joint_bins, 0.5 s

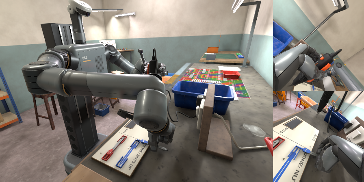R joints 69 62 -66 64 123 -76 -69, 639 -301 13, -7 -3 -100, 16 99 -4, 0, tips 17 34 108, 24 53 109, 6 45 64, -13 40 58. L joints 34 34 -47 120 -2 -31 138, 554 -99 221, 14 -99 -2, -99 -14 -1, 40, tips 16 -18 124, 26 -75 124, 6 -75 125, -13 -39 59. Torso joints 500. Base. Camera 751 -664 370, -42 83 -37, 90 43 -5

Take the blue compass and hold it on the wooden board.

112 190 125 237 126 185 172 1 128 128 128 128 128 128 128 128 128 128 128 128 128 128 128 128 128 128 128 67 128 128 128 128 128 128 128 128 128 128 128 128 128 128 128 128
